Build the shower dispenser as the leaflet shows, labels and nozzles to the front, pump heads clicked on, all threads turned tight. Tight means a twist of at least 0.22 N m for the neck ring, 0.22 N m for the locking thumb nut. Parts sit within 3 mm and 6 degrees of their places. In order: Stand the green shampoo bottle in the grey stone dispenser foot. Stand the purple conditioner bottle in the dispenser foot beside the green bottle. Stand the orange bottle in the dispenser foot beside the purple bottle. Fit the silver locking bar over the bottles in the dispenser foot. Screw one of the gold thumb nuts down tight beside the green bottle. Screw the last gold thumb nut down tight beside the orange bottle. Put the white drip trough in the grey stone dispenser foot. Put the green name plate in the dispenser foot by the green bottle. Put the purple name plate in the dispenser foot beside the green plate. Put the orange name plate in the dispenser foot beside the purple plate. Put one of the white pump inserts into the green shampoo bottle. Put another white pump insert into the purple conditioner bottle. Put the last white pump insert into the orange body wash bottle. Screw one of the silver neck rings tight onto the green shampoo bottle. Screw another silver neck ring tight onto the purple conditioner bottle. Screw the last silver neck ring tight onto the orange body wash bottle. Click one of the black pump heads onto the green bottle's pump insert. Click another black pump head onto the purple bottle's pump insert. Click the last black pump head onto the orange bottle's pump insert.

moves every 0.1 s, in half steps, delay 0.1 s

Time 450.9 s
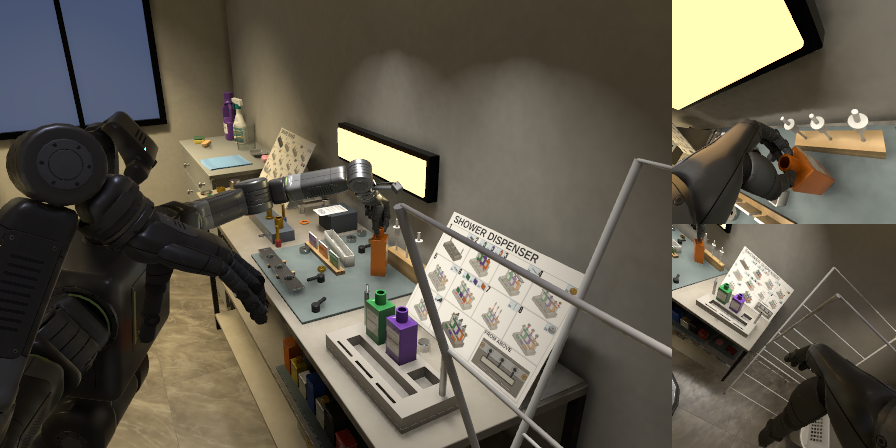C522 R462577370500600500590500544096t515488623i521606624m504606625r487607622l472604602e415592322 L528646598499600501455500411017t515468623i524435625m506436624r490460563l479461557e439612581

L498466500t503479492i497514495r500500497l500500498
L498470500t502481493i498513496m499509497r500500497l500500498
L498482500t502482493i498512496m500508497l500500498
Lt502482494m500507497r500499498l500499498
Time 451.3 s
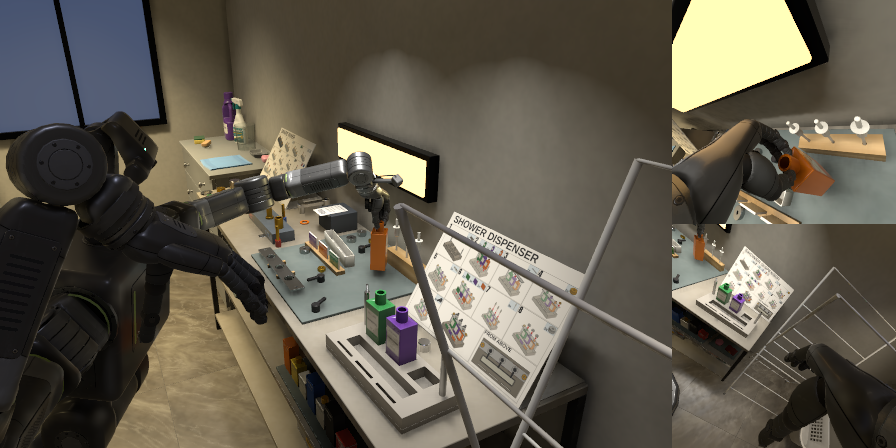C522 R462577370500600500590500544096t515488623i521606624m504606625r487607622l472604602e415592322 L528640599500600501455500411017t515468623i524435625m505436624r490460559l479460554e439610581

Lt502480493i498513496m500508497l500499498
Lt503478492i498514496m500509496r499499498
Lt503475490i498515495m500511495r499499499l500499499
hold
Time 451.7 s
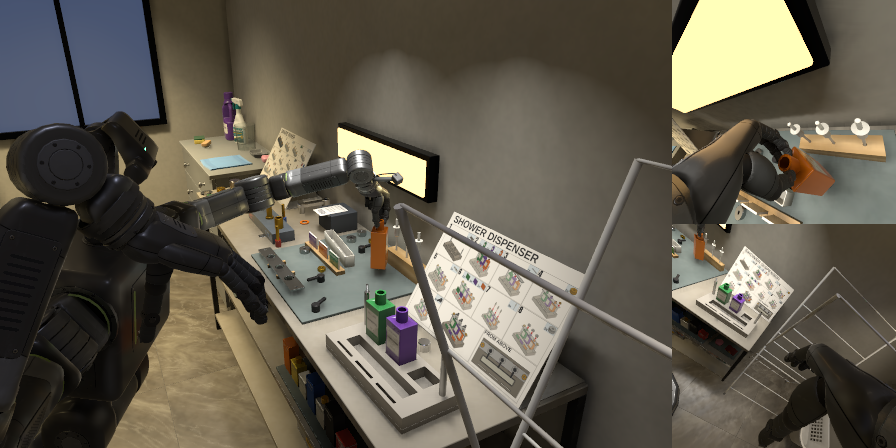C522 R462577370500600500590500544096t515488623i521606624m504606625r487607622l472604602e415592322 L528640599499600501455500411017t515468623i524436625m506436624r490459557l478459551e439610581

L499496498t503476491m500510496r500498499
hold
L499496498t503477491i498514495m500509496
hold
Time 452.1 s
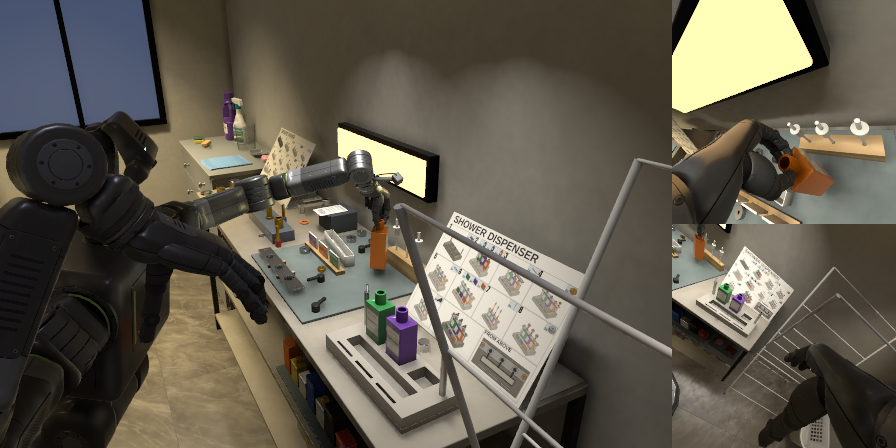C522 R462577370500600500590500544096t515488623i521606624m504606625r487607622l472604602e415592322 L528640598499600501455500411017t515468623i524436625m506437624r490457556l478458551e440610580

Lt502479492
hold
L497490487500506500500
L494480466498518500500
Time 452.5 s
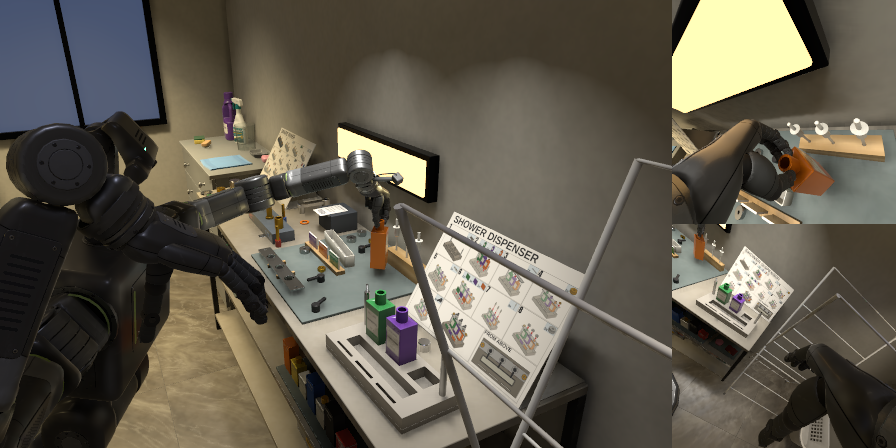C522 R462577370500600500590500544096t515488623i521606624m504606625r487607622l472604602e415592322 L528640598499600501455500411017t515468623i524436625m506437624r490457556l478458551e439610581

L493468447498528500500e483488510
L492462434500534500500t502486495i498509497m500505498
L493462428500536500500t502484495i498510497m500506498
L494462426500538500500t503481493i498511496m500507497
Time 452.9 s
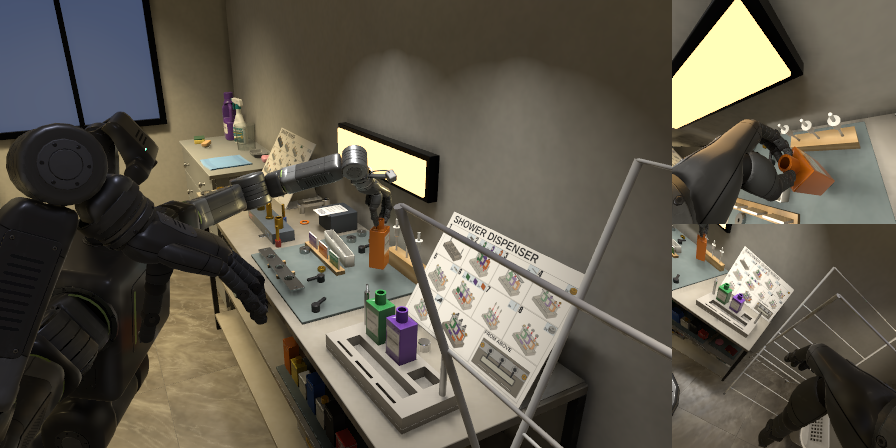C522 R461577370500600500590500544096t515488623i521606624m504606625r487607622l472604602e415592322 L527634586500600500437500423018t515469623i524436625m506436624r490457556l478458551e437608582

L494462426498538500500t503477491i498514495m500509496
L494462426498538500500t503476491
L494464424498538500500t503474490i498516495m499512496
L496464425500538500500
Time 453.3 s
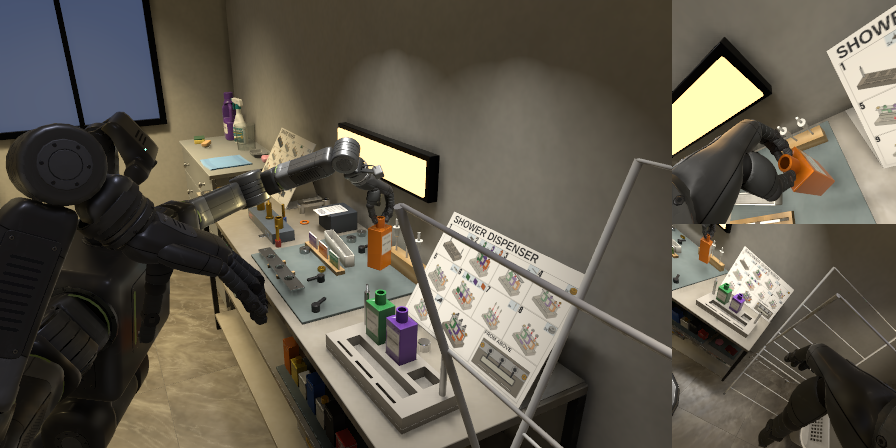C522 R462577370500600500590500544096t515488623i521606624m504606625r487607622l472604602e415592322 L526627570500600500418500443017t515468623i524436625m506437624r490457556l478458551e437607582

L498466427500538500500e512486493
L498466427498538500500t503475491i497515495m500511495
L498466427498538500500t503477492i497514496m500509496
L498466425498538500500t503479493i498513496
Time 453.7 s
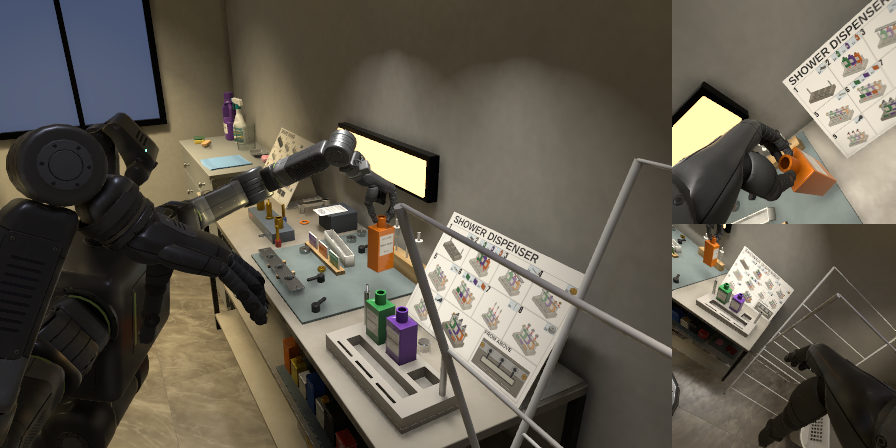C522 R462577369500600500590500544096t515488623i521606624m504606625r487607622l472604602e415592322 L526620555500600500405500468017t515469624i524436625m506437624r490457556l478458551e440605580

L498470425498538500500t503481494i498512496m500508497
L500470428500538500500t503483494i498511496m500507497
L502472428500538500500t502484495i498510497m500506498
L502472426498538500500t502485496i498509497m500505498
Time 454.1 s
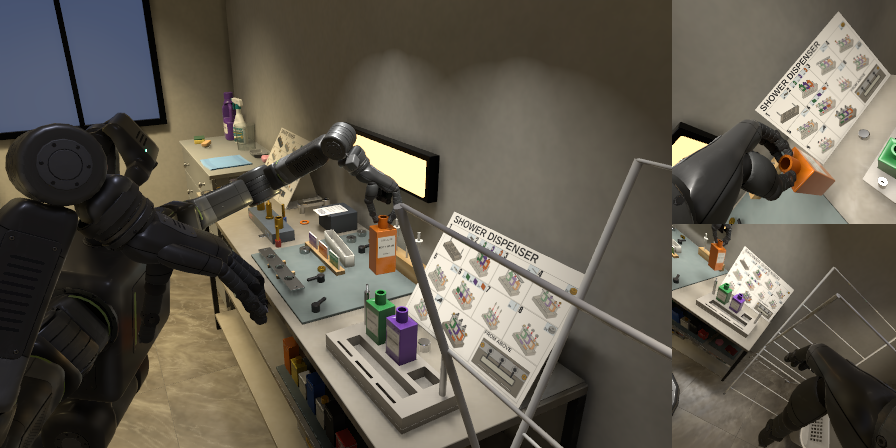C522 R462577370500600500590500544096t515488623i521606624m504606625r487607622l472604602e415592322 L526614539500600500400500496017t515469624i524436625m506437624r490457556l478458551e445603576

L504474427498538500500t502484495i498510497m500506498e527486476
L504474429498538500500t502483495
L504476429498538500500
L505482429500538500500
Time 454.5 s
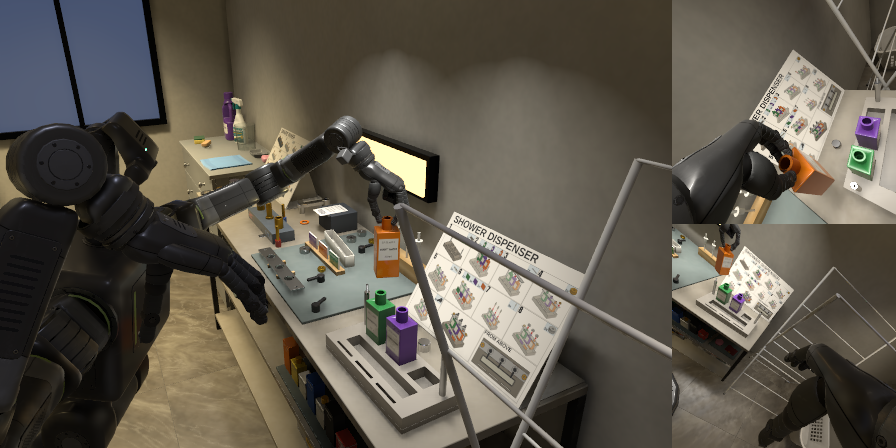C522 R462577369500600500590500544096t515488623i521606624m504606625r487607622l472604602e415592322 L527609523500600499403500524018t515469624i523436625m506437625r490457556l478458551e452600570

L510482428500538500500
L510482428499538498500
L512486429499538498500t501484495
L514488429498538500500
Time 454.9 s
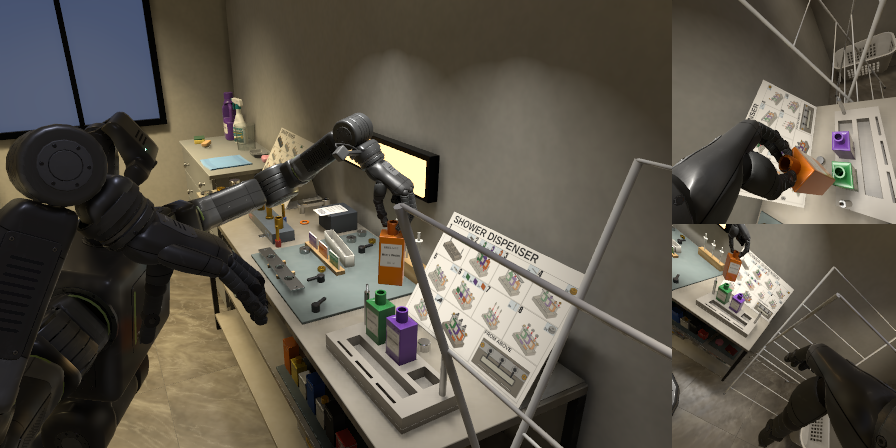C522 R462577369500600500590500544096t515488623i521606624m504606625r487607622l472604602e415592322 L530605507500600499414501550018t515469624i524436626m506437625r490457556l478458551e460599561

L516492430498538500500
L517494432499536498500e532488448
L517496432500536498500
L518494430500538498500
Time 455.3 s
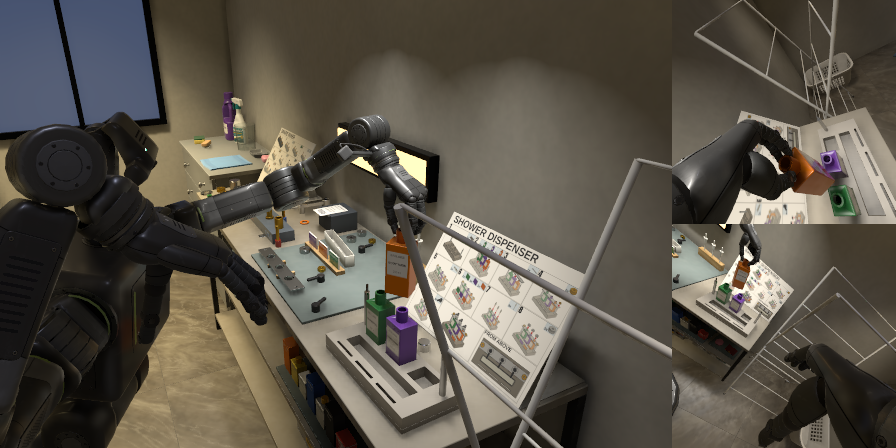C522 R462577369500600500590500544096t515488623i521606624m504606625r487607622l472604602e415592322 L534604492500600498431501572018t515469624i523436625m506437625r490457556l478458551e467597549

L518496430498538500500t502485495m500506497
L520498431498538500500
L519506433499536498500
L520520431499536498500t502483495
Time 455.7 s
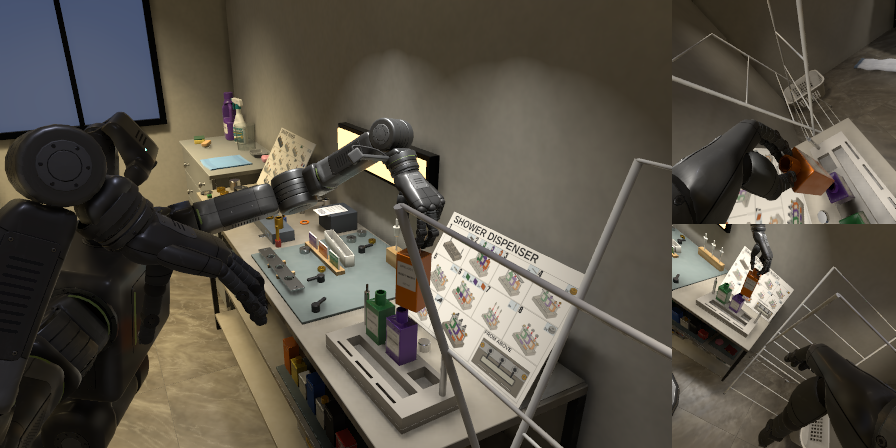C522 R462577369500600500590500544096t515488623i521606624m504606625r487607622l472604602e415592322 L538604477499600498454501589018t515469624i523436625m506437624r490457556l478458551e473595533

L517546440499534498500t502481494i499511496m500507497
L511578455500526498500i498512496
L506600475500514500500
L502608490500506500500e502564515
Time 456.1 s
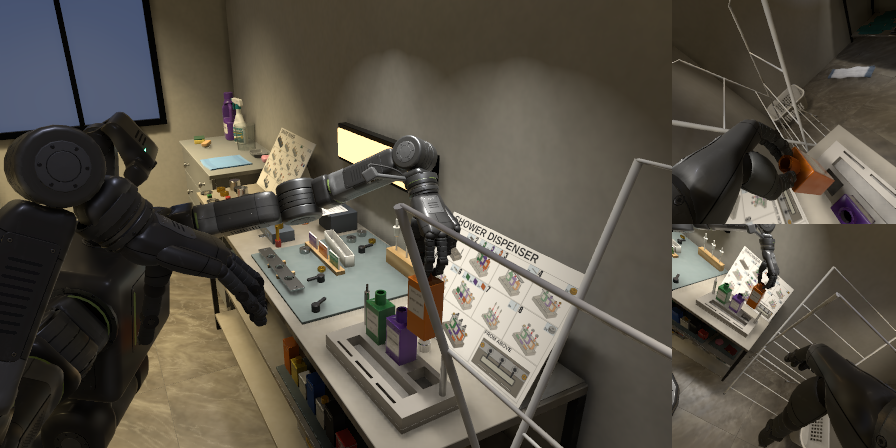C522 R462577369500600500590500544096t515488623i521606624m504606625r487607622l472604602e415592322 L542617465500600498474502597017t515469624i524437625m506437624r490457556l478458551e476602523

L500596502
L497572503
L496544501t502484495i499510497m500506498
L498516501t502487496i499508497m500504498
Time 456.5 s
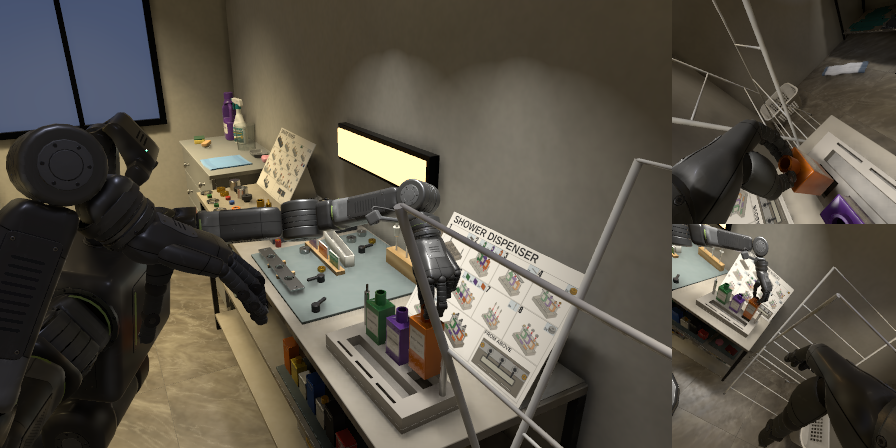C522 R462577369500600500590500544096t515488623i521606624m504606625r487607622l472604602e415592322 L542636464499600498476502597018t515469624i523436625m506437624r490457556l478458551e476611527

hold
hold
Lt501485495i499510497m500505498
Lt502484495m500506498
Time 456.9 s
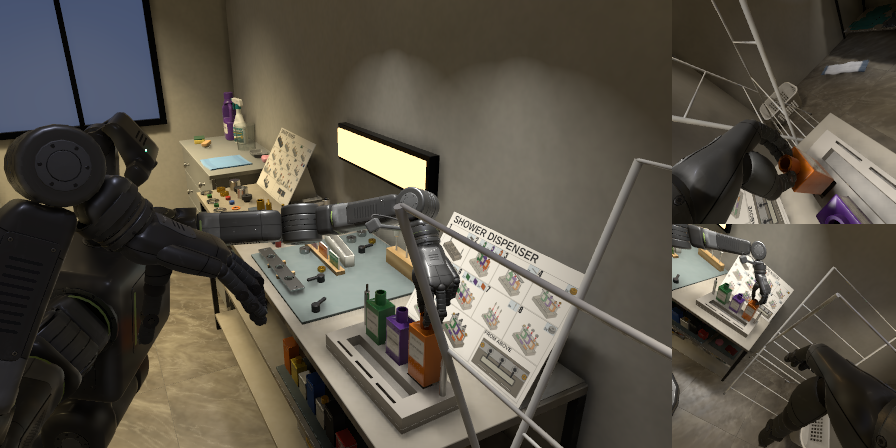C522 R462577369500600500590500544096t515488623i521606624m504606625r487607622l472604602e415592322 L542637464500600498476502597018t515469624i524436625m506437624r490457556l478458551e476612527

L497498503t502483495i498511497
Lm500507498
L499498506
hold
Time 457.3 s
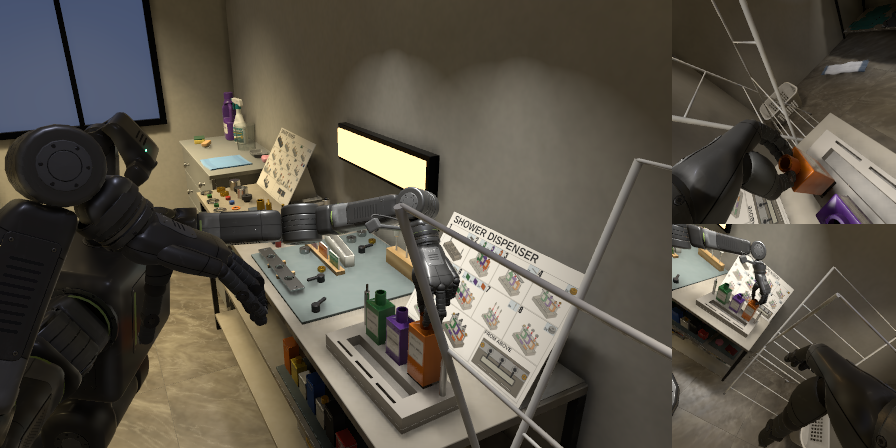C522 R462577369500600500590500544096t515488623i521606624m504606625r487607622l472604602e415592322 L542637464500600498476502597018t515469624i524436625m506437624r490457556l478458551e476612527

Lt502485495i498510497m500506497
hold
Lt502486496i499509497m500505498
L498500501500500498500
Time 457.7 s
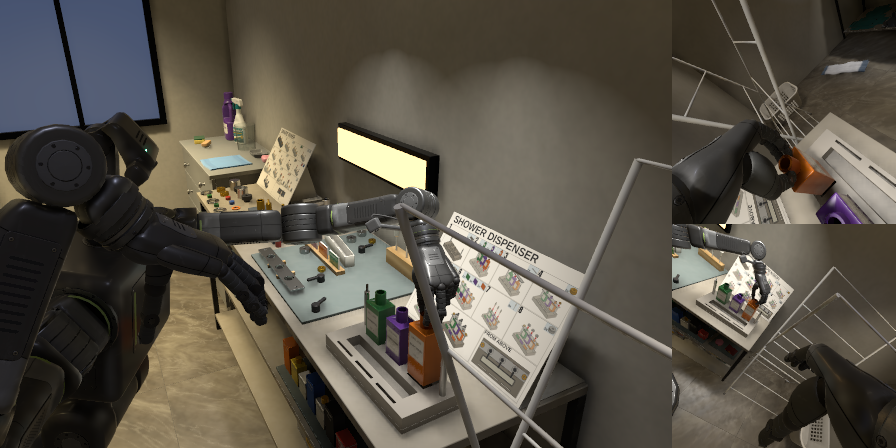C522 R462577369500600500590500544096t515488623i521606624m504606625r487607622l472604602e415592322 L542637465500600498476502597018t515469624i523436625m506437624r490457556l478458551e476612527

L498504500503498497500
L500510502
L499512504
L497508503
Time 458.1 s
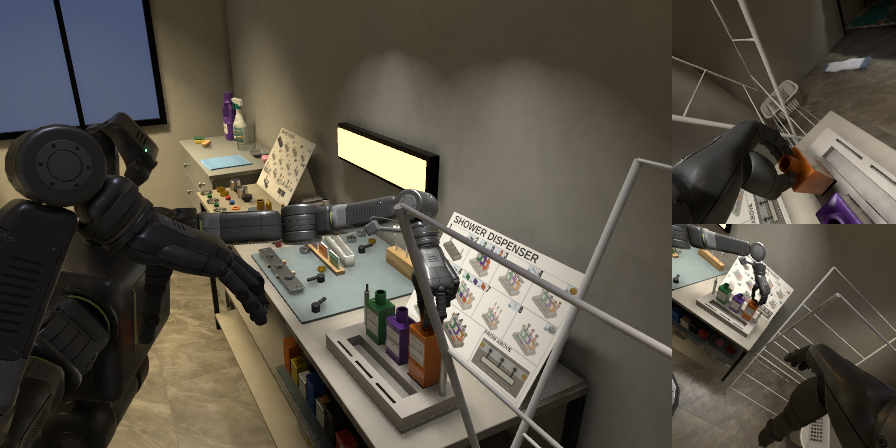C522 R462577369500600500590500544096t515488623i521606624m504606625r487607622l472604602e415592322 L542639465501600499475501597018t515469624i524436625m506437624r490457556l478458551e476613527

hold
hold
hold
L500508502
L500520502
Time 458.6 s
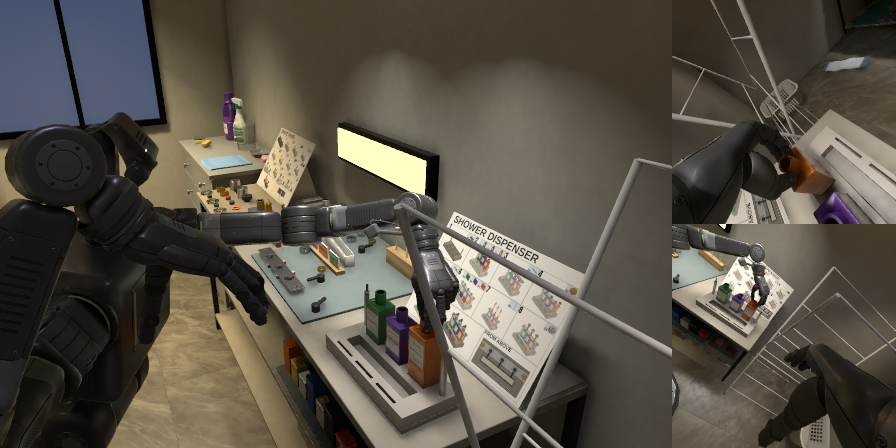C522 R462577369500600500590500544096t515488623i521606624m504606625r487607622l472604602e415592322 L542640465501600499475501597018t515469624i524436625m506437624r490457556l478458551e476614528

L498526501502500500500
L498524501
L498514501
hold
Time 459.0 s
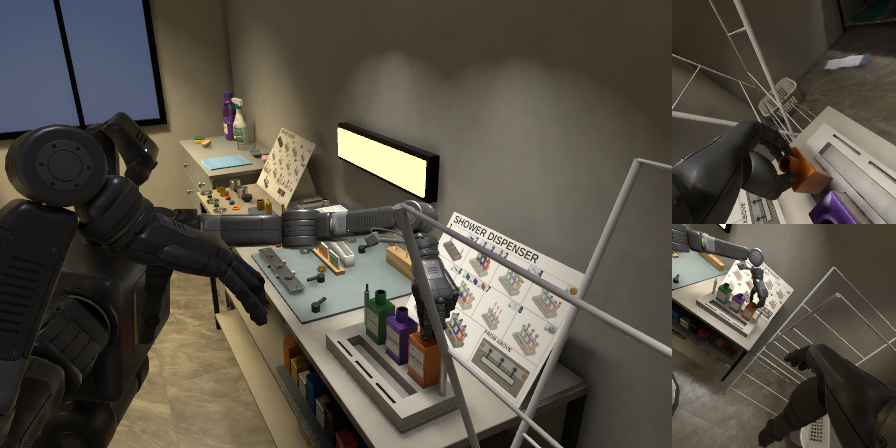C522 R462577369500600500590500544096t515488623i521606624m504606625r487607622l472604602e415592322 L542646465501600500475500597018t515469624i524436625m506437624r490457556l478458551e475617528

hold
Lt501489497i498507498m500504499
Lt500496499i499502499m500501499
Lt500501500i500499500m500499500
Lt500501500m500499500
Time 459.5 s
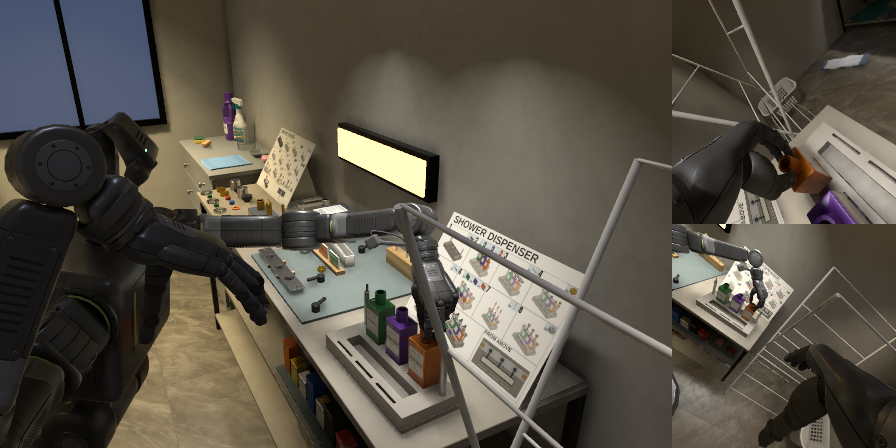C522 R462577369500600500590500544096t515488623i521606624m504606625r487607622l472604602e415592322 L542646465501600500475500597021t515471624i524435625m506436624r490457556l478458551e475617528

Lt500502500i500499500m500498500
Lt500502500i500498500m500498500
Lt500506500i500494500m500494500r500501501l500501501
Lt500508500i500492500m500492500r500500503l501502503
Lm500493501r500501504l501502505
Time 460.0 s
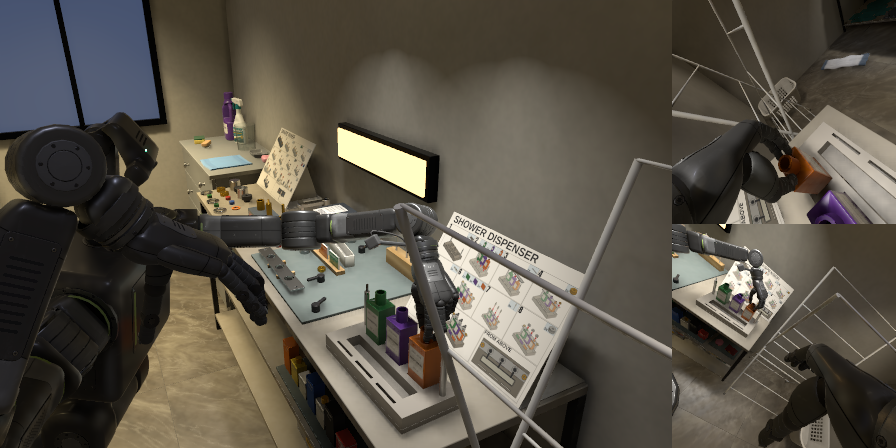C522 R462577369500600500590500544096t515488623i521606624m504606625r487607622l472604602e415592322 L542646465501600500475500597033t515477624i524429625m506429624r490458557l478460552e475617528

Lr500502507
hold
Lr500501505l500500502
L498494501r500500502
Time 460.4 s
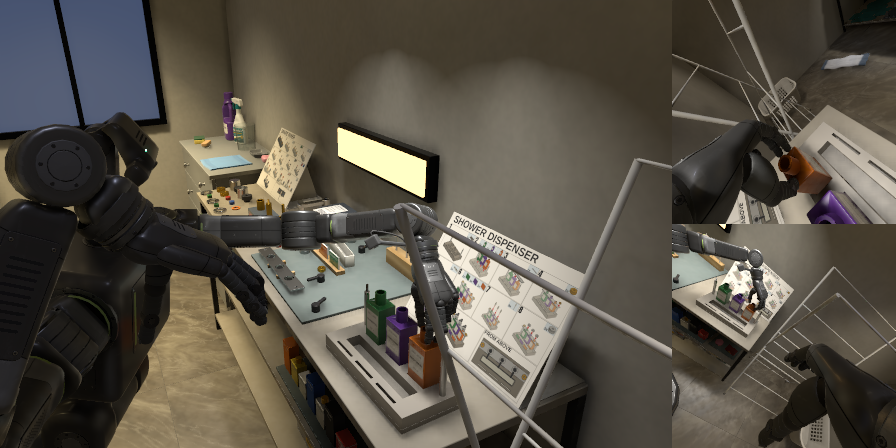C522 R462577369500600500590500544096t515488623i521606624m504606625r487607622l472604602e415592322 L542646465501600500475500597039t515480624i524426625m506426625r490460565l479461557e475617528

L498476501l500500502
L498454501r500500501l500500502
L498432501
L498420500e501450486
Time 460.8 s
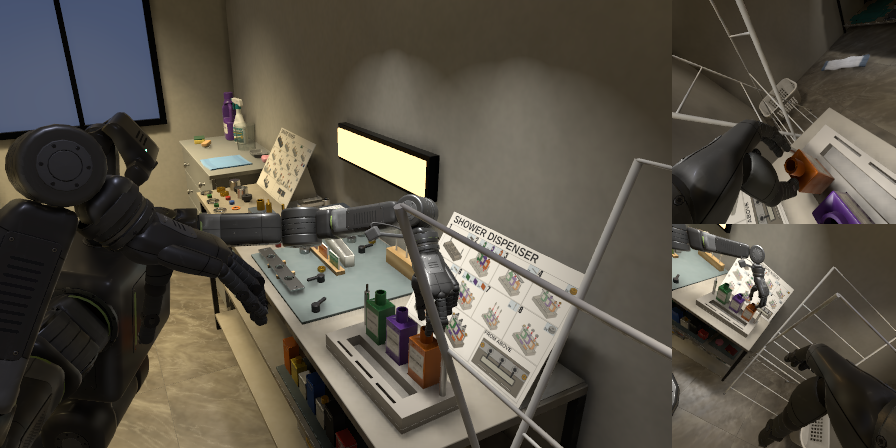C522 R462577369500600500590500544096t515488623i521606624m504606625r487607622l472604602e415592322 L542638465501600500475500597039t515480624i524426625m506426625r490460566l478461559e476612527

L498428501e501452486
L497450503
L498474501
L498490501
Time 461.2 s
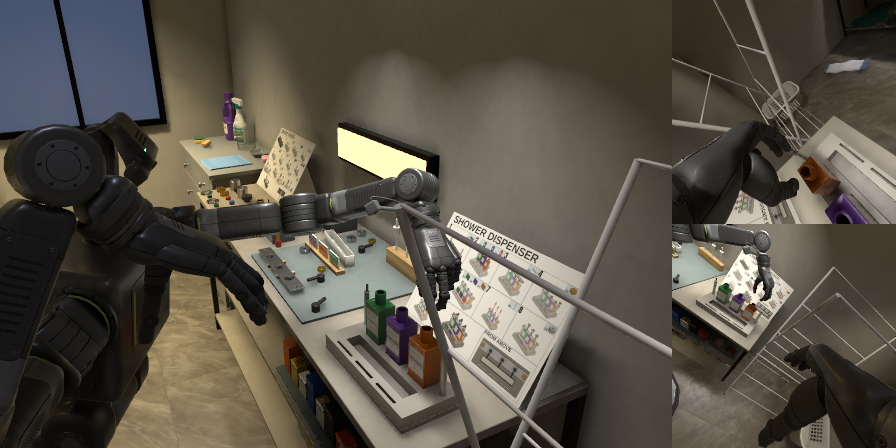C522 R461577369500600500590500544096t515488623i521606624m504606625r487607622l472604602e415592322 L542627464501600500475500597039t515480624i524426625m506426625r490460566l478461559e476605524

hold
hold
L498496501
R495488503e508496502 L498486501e498498491
R493472502e516486504 L495470503500500498500e495490480
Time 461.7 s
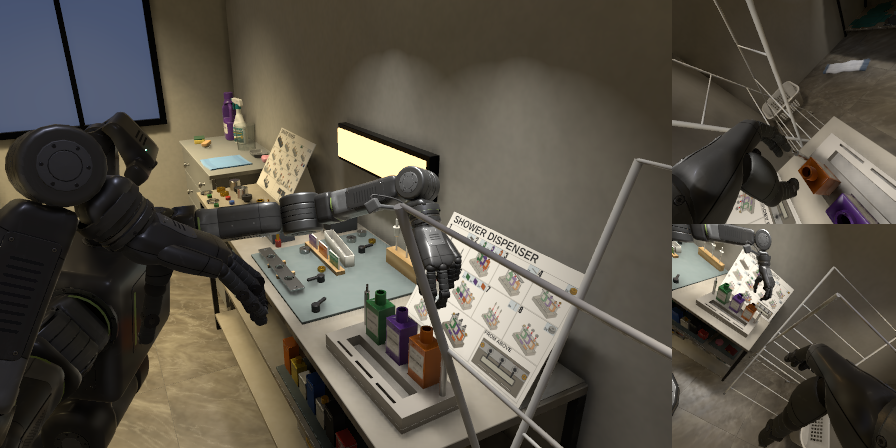C522 R462577369500600500590500544096t515488623i521606624m504606625r487607622l472604602e416592323 L542626464501600501475500597039t515480624i524426625m506426625r490460566l478461559e476604524

R493458502500500498500e515472506 L495454503e490472473
R493448502e518464509 L495446503e487460468
R495448503e516460510 L496450501500500500500e490456467
R500454502e506460508 L498454501e489454470
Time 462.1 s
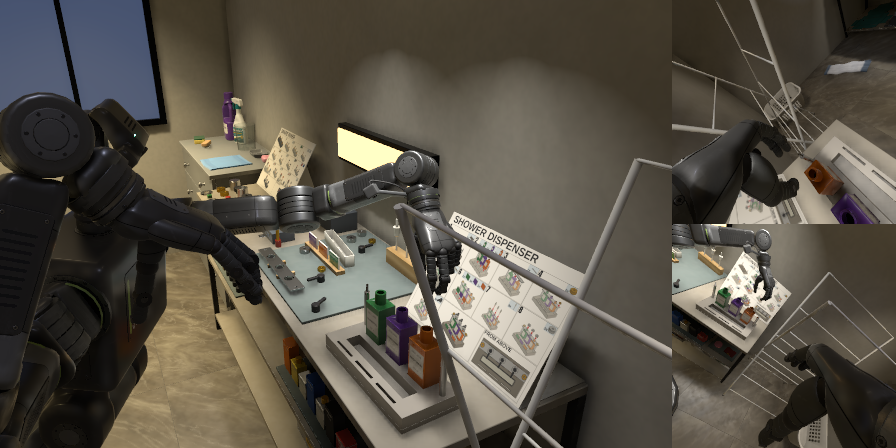C522 R460567369501600500590499544096t515488623i521606624m504606625r487607622l472604602e420585324 L542616465502600500475500597039t515480624i524426625m506426625r490460566l478461559e474597518

R500458502e497460503 L500460502e488452474
R500460502e495462503 L500462502e487452476
R499460504e497462503 L498462501e489452477
R499458504e497462503 L498460501e489450477
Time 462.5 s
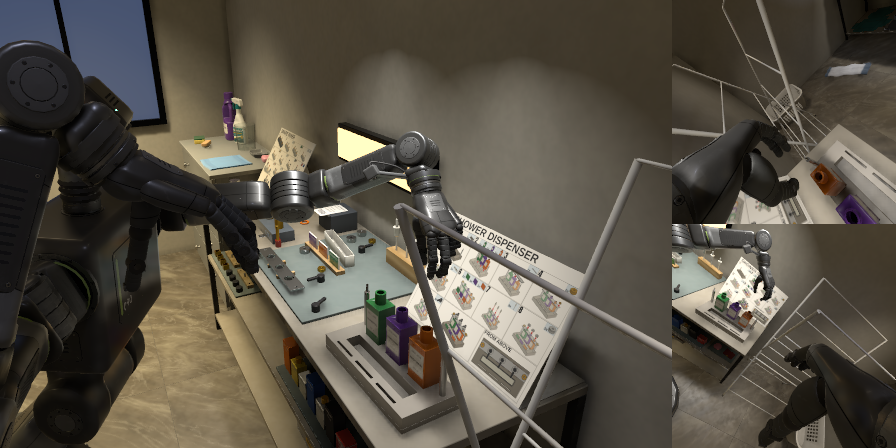C522 R461559369501600500590499544096t515488623i521606624m504606625r487607622l472604602e419576325 L542607464501600500475500597039t515480624i524426625m506426625r490460566l478461559e472587513

R500458502e497460503 L500460502e489448477
R500464502e498466501 L499466504e489452479
R500464502e498466501 L499466504500500500500e489450477
R499470504e490466498 L498470501e489452477
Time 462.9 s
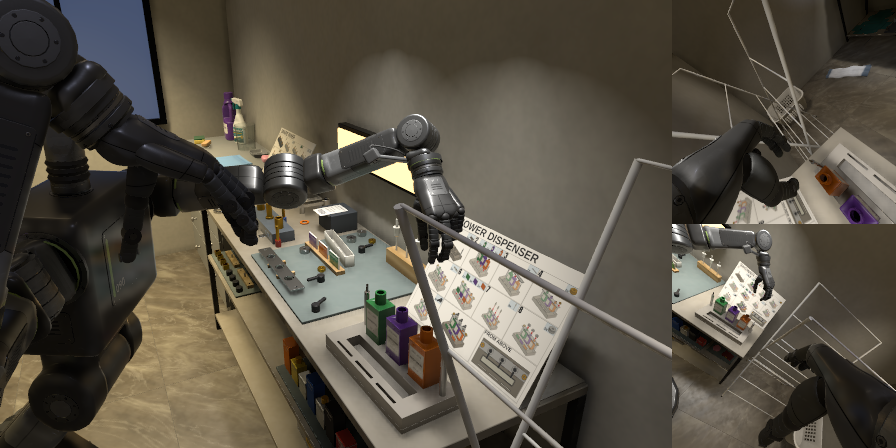C522 R461551369501600500590499544096t515488623i521606624m504606625r487607622l472604602e419568326 L542600465501600500475500597039t515480624i524426625m506426625r490460566l478461559e469576509

R501480504500500502500e488476499 L498482501e494468482
Re496490499 L498496501500500500500
hold
hold
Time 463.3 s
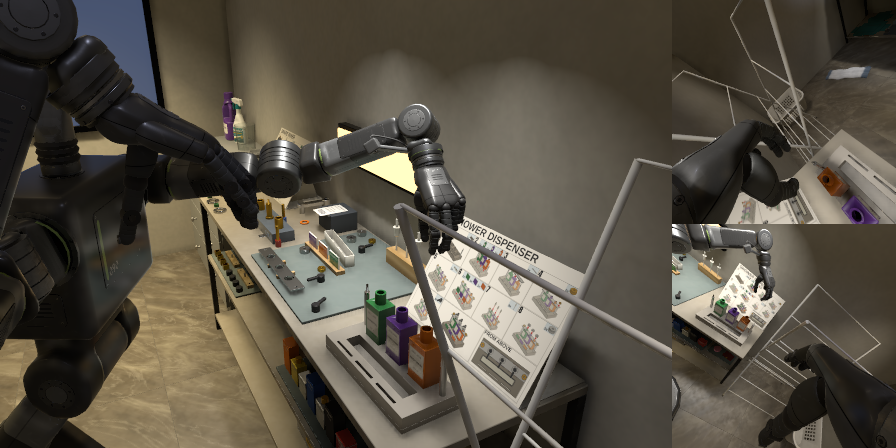C522 R462548369500600500590500544096t515488623i521606624m504606625r487607622l472604602e418565325 L542598464501600500475500597039t515480624i524426625m506426625r490460566l478461559e468573507

hold
hold
L487504519500494500500t500501500
L477512535500488500500
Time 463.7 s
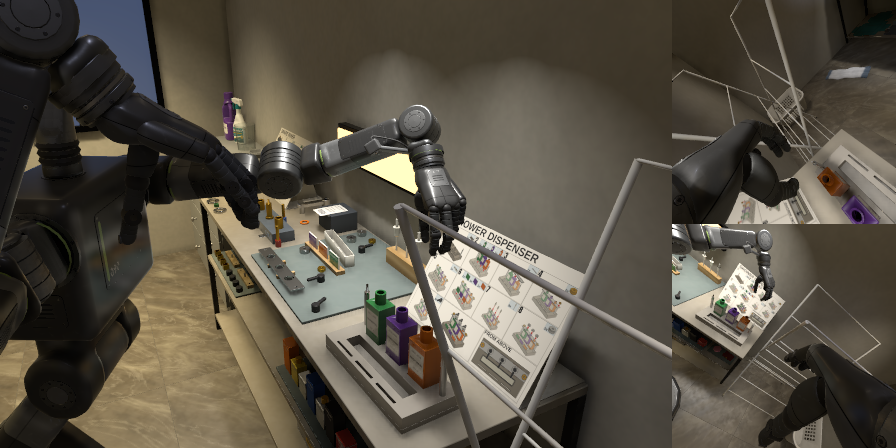C522 R462548369500600500590500544096t515488623i521606624m504606625r487607622l472604602e418565325 L542597464501600500474500597039t515480624i524426625m506426625r490460566l478461559e469576509

L468522554500482500500i500499500m500499500
L458528566498478500500e484590587
L448536575498474500500t501501500i500499500m500499500e473588598
R496498501 L440538582500470502500
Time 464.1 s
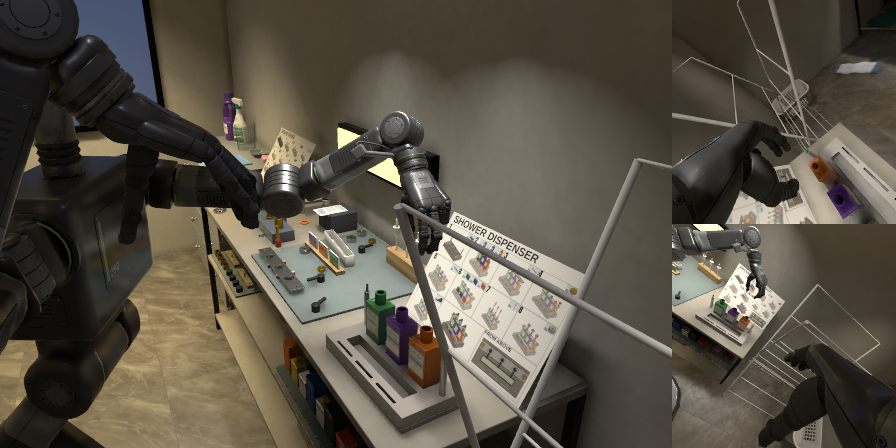C522 R462548369500600500590500544096t515488623i521606624m504606625r487607622l472604602e418565325 L535603476502600500461500592041t514481624i524425625m506425625r490460566l478461559e465596527

L439540586500470502500t500502500i500499500m500499500
L441542586500470502500t500501500
L440542588500468502500t500501500i500499500m500499500
L440542588500468502500
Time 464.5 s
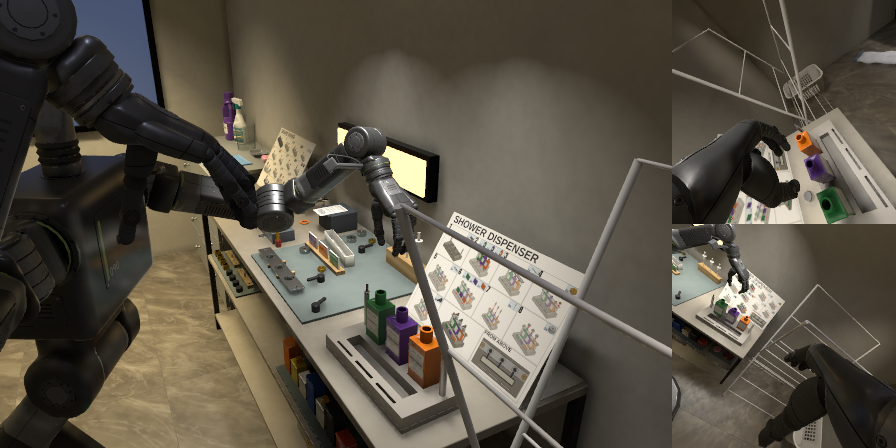C522 R461548369500600500590500544096t515488623i521606624m504606625r487607622l472604602e417565325 L522612494501600501441500581043t515482624i524424625m506424625r490460566l478461559e453611546

L440542590500468500500t500501500i500499500m500499500
L440542590500468500500
L442540590500468502500t500502500i500499500m500499500
L442542589500468502500
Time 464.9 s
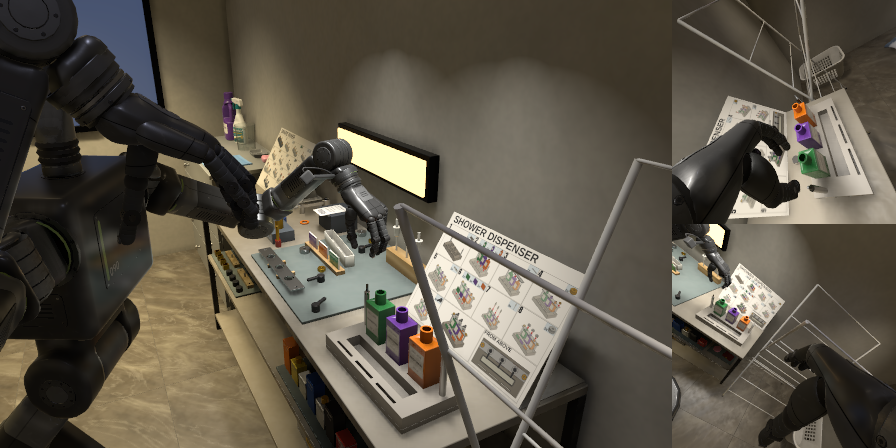C522 R461548369500600500590500544096t515488623i521606624m504606625r487607622l472604602e417565325 L510622513501600500423501564045t515483624i524423625m506423625r490460566l478461559e436620561

L440542588500468502500i500499500m500499500
L440542588500470500500
L440542588500470500500t500501500i500498500m500499500
L443542587500468502500e397508540
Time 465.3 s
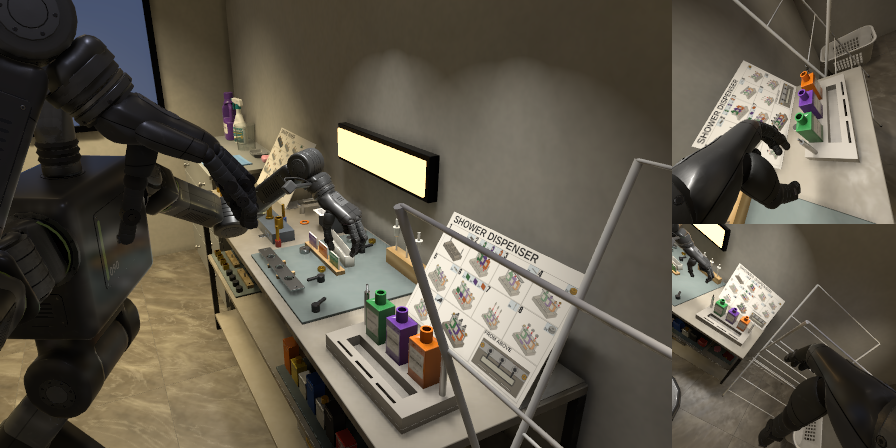C522 R461548369500600500590500544096t515488623i521606624m504606625r487607622l472604602e417565325 L497631532501600500411501545047t515484624i524422625m506422626r490460566l478461559e414623574

L443542585500468502500t500501500m500499500e400506528
L443544587500468500500e398506519
L443542587502468500500t500501500m500499500e401510508
L443544587501468502500e409518493
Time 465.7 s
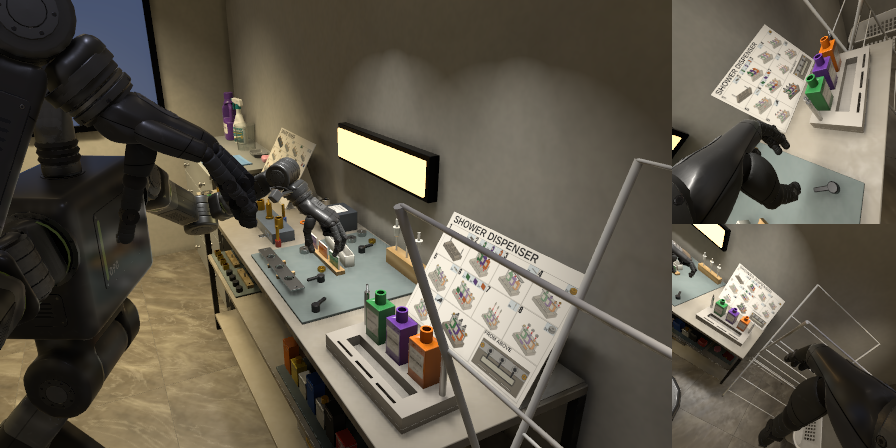C522 R461548369500600500590500544096t515488623i521606624m504606625r487607622l472604602e417565325 L485640550501600500403501522049t515485624i524421625m506421626r490460566l478461559e392625578

L441544586500468502500t500502500i500499500m500499500
L443546587500468502500t500501500m500499500
L443546587501470502500t500501500i500498500m500499500
L443546587501470502500m500499500
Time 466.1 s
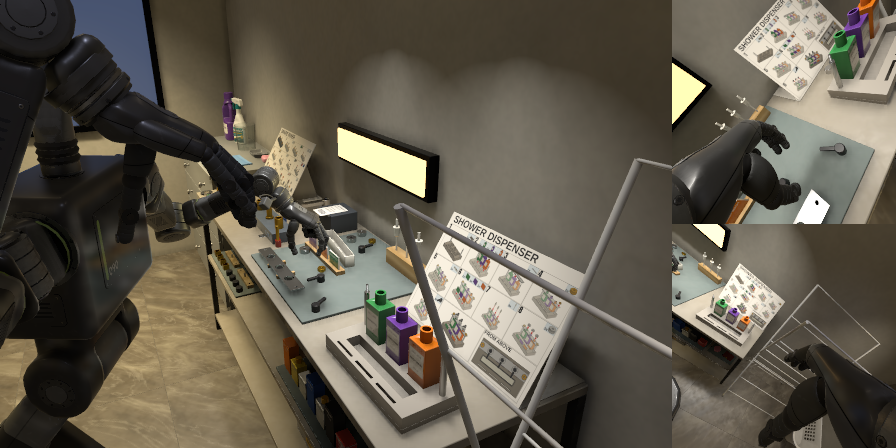C522 R461548370500600500590500544096t515488623i521606624m504606625r487607622l472604602e417565325 L473649569501600499400501499052t515487624i524420625m506420626r490460566l478461559e374630573

L443544587501468502500t500501500m500499500
L443546587501466502500
L445544585500468500500t500502500i500499500m500499500
L446544583500470500500m500499500
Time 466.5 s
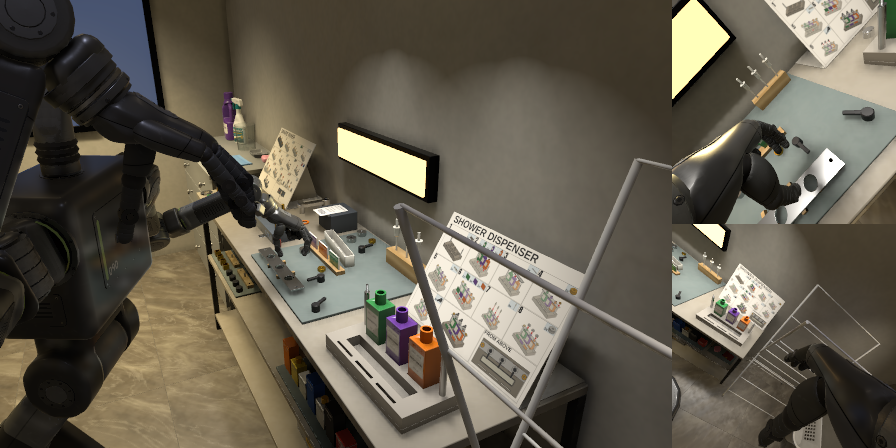C522 R461548370500600500590500544096t515488623i521606624m504606625r487607622l472604602e417565325 L460659587500600500403500475054t515487624i524419625m506419626r490460566l478461559e363634566

L449542578501470502500
L462540559501478502500
L477532535502486500500
L490518516
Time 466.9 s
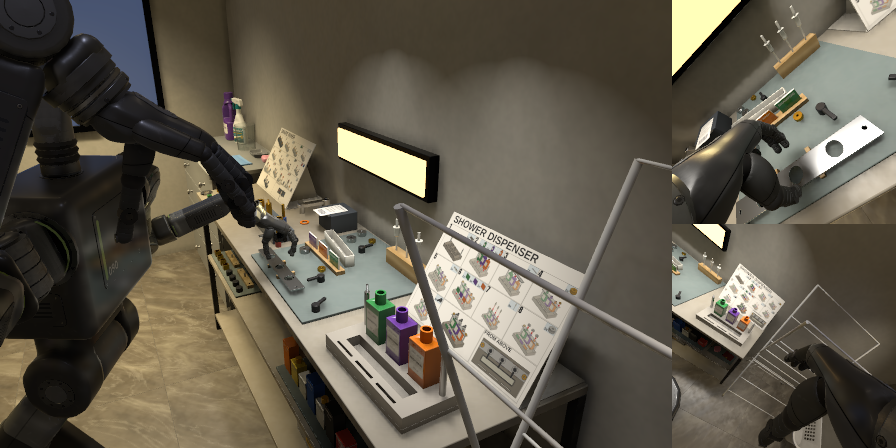C522 R461548370500600500590500544096t515488623i521606624m504606625r487607622l472604602e417565325 L450668602500600500409500458056t515489624i524418625m506418626r490460566l478461559e359636562

hold
hold
hold
hold
hold
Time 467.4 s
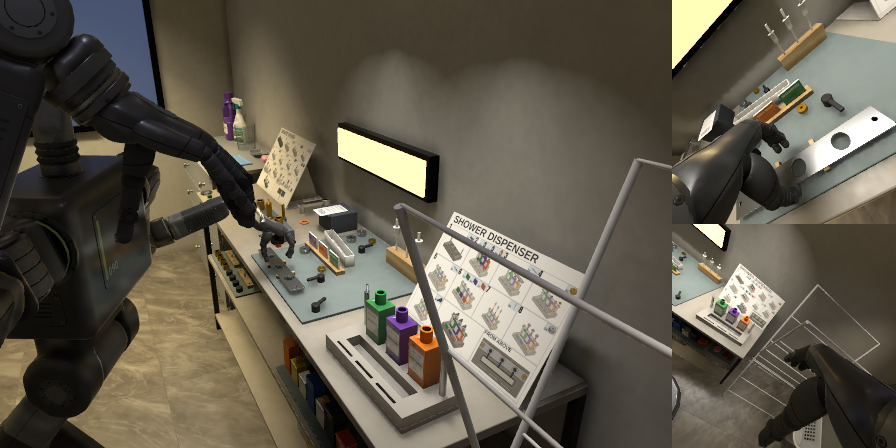C522 R461548370500600500590500544096t515488623i521606624m504606625r487607622l472604602e417565325 L449669603500600501410500456056t515489624i524418625m506418626r490460566l478461559e358636562

L507500498
hold
L504500499
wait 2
L502516500
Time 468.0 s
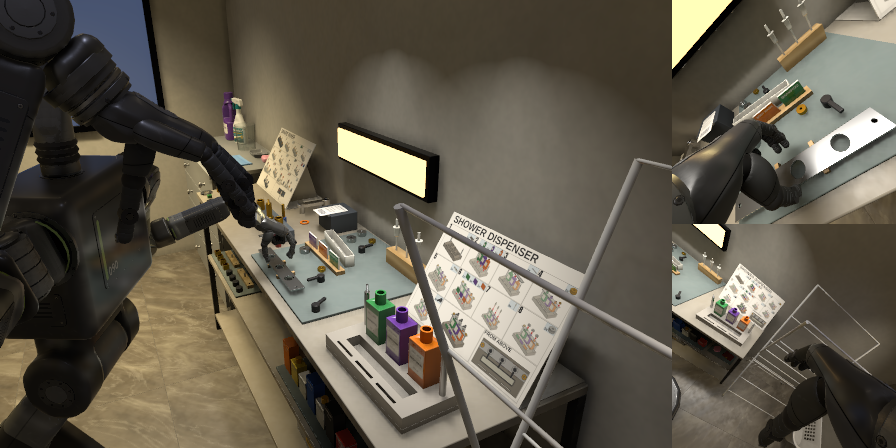C522 R461548370500600500590500544096t515488623i521606624m504606625r487607622l472604602e417565325 L450669603500600501410500456056t515489624i524418625m506418626r490460566l478461559e359637562

L502532499
L500540498498500501500
L500534498
L502520499
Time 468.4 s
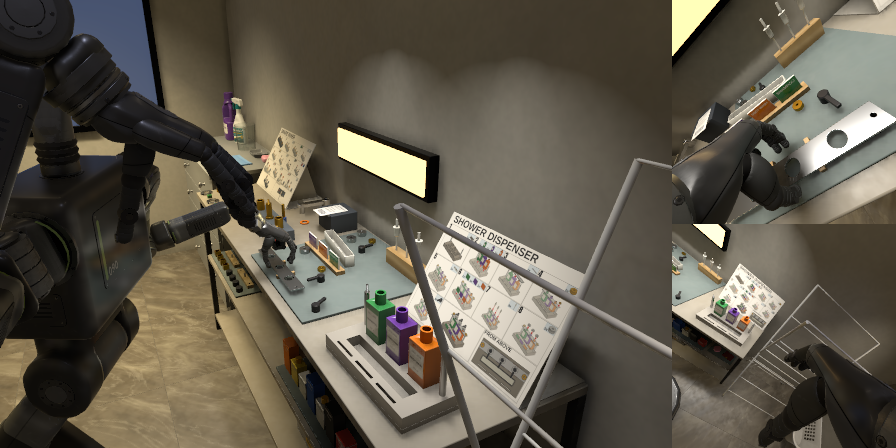C522 R461548370500600500590500544096t515488623i521606624m504606625r487607622l472604602e417565325 L450676603500600500410499456056t515489624i524418625m506418626r490460566l478461559e359638560

L502506499
hold
Lt500496500i500503500m500503500
Lt500491500i500509500m500509500
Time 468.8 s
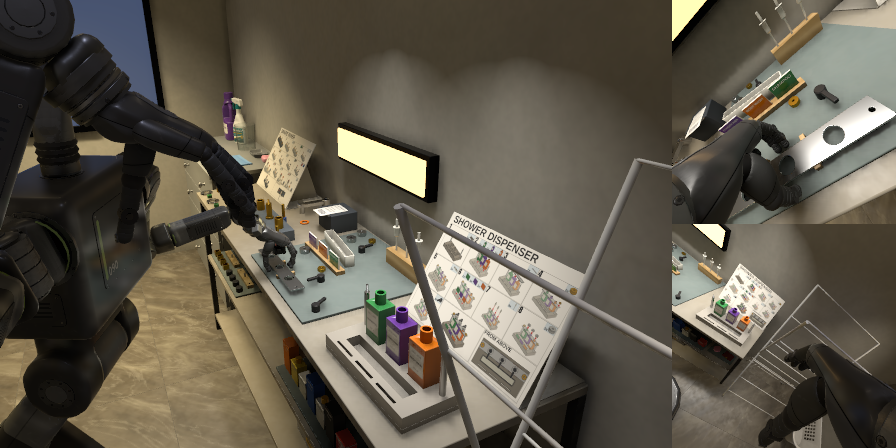C522 R461548370500600500590500544096t515488623i521606624m504606625r487607622l472604602e417565325 L450677602500600499410500456055t515489624i524418625m506418626r490460566l478461559e359639559

Lt500498500i499501500m500502500
Lt501488499i499505500m500505499r500500498l501500499
Lt502474494i499512498m500512496r500500497l501500497
Lt504461486i498521495m499519493r500500497
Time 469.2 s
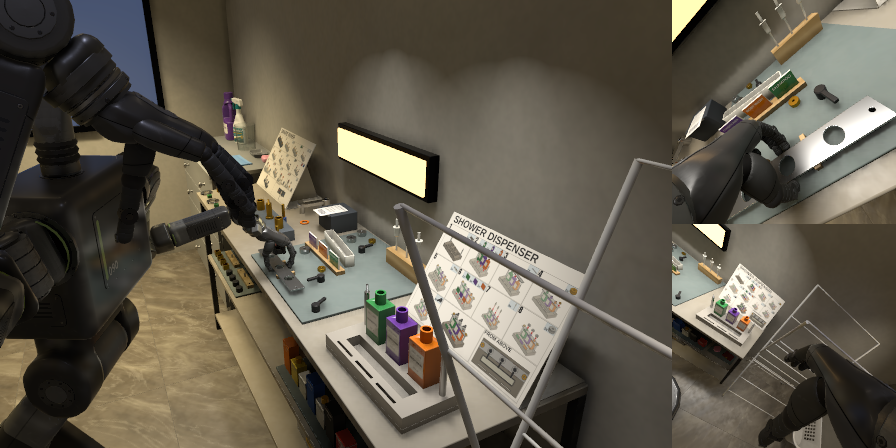C522 R461548370500600500590500544096t515488623i521606624m504606625r487607622l472604602e417565325 L450677602500600500410500456041t515480624i523424625m506424625r490460565l479461559e359639559

L502496500t504461485i498521495m499520493r500500497l501500497
L502486500t504460484i498523494m499522492r500500497
L502472500t504462485i498522494m500521493r500500497l500500498
L502468500t503465487i498520495m500519494r500500497l500500498
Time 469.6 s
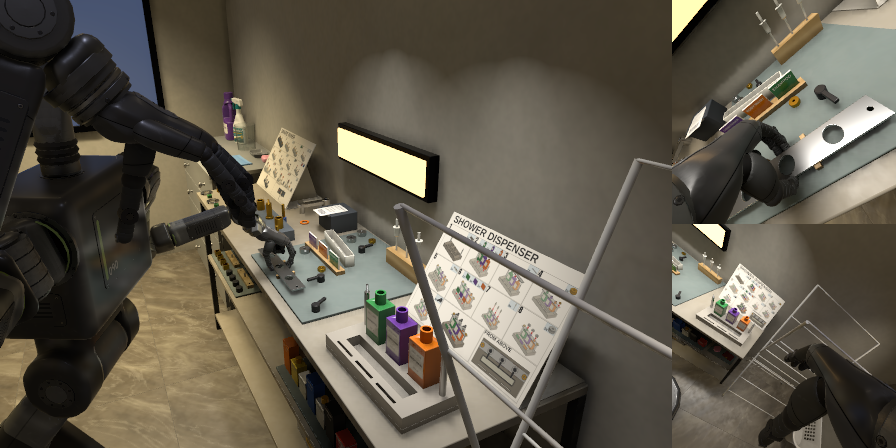C522 R461548370500600500590500544096t515488623i521606624m504606625r487607622l472604602e417565325 L450676603500600499410500456038t515478624i524425625m506425625r490460561l479461555e359638560

L502470499t503468489i499517496m500516495l500499498
L502482499t502473492i499515497m499514496r500499497l500499498
Lt502476493i499513497m499513496
Lt502478494i499512498m499512497l500499499
